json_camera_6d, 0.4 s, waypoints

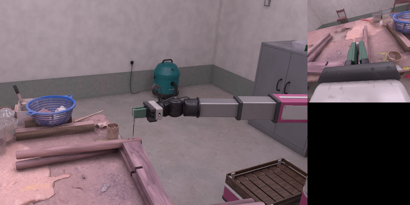R -74 43 1277, -91 12 -39, -41 -35 84, 7. Camera 707, 5 -93 -37
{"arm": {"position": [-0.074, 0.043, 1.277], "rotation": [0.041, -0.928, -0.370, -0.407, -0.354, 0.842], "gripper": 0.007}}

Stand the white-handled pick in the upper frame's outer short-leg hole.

{"arm": {"position": [-0.075, 0.060, 1.284], "rotation": [0.041, -0.928, -0.370, -0.407, -0.354, 0.842], "gripper": 0.000}}
